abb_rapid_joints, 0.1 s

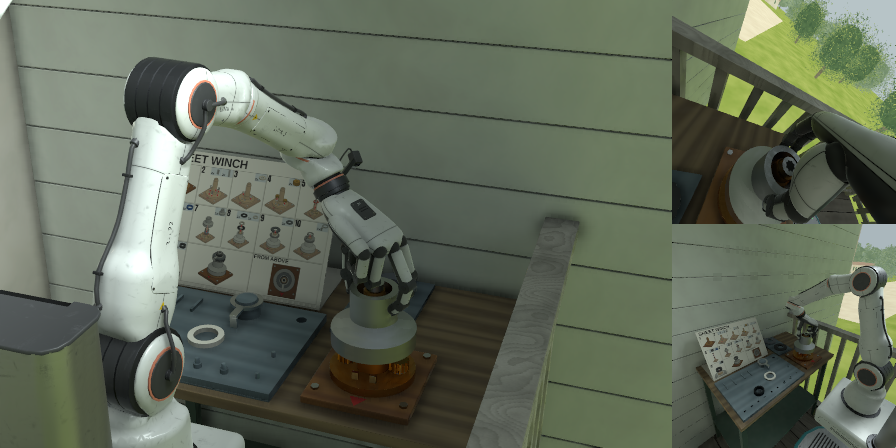R joints 8 15 106 -64 87 94, 531 -208 183, 0 -1 -100, -36 -93 1, 79, tips 22 15 177, 34 115 178, 9 116 179, -14 61 79, -31 60 72. Torso joints 500. Base. Camera -803 -580 952, 86 29 -42, 32 -95 1
MoveAbsJ [8.3,15.4,105.6,-64.1,86.7,94.0], vmax, fine, tool0;
g_MoveTo 79.2;
Set_thumb [21.6,14.8,176.9];
Set_index [33.7,114.9,178.3];
Set_middle [8.6,115.6,178.7];
Set_ring [-14.4,61.1,79.4];
Set_little [-31.3,59.6,72.3];
Set_torso [499.7];
Set_base [0.0,0.0,0.0];

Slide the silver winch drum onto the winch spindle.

MoveAbsJ [8.3,15.5,105.8,-64.0,86.4,94.2], vmax, fine, tool0;
g_MoveTo 64.6;
Set_thumb [23.9,49.9,171.8];
Set_index [32.0,97.6,176.1];
Set_middle [9.2,97.6,174.9];
Set_ring [-14.6,61.5,79.2];
Set_little [-30.6,59.5,72.4];
Set_base [-0.1,0.0,0.0];
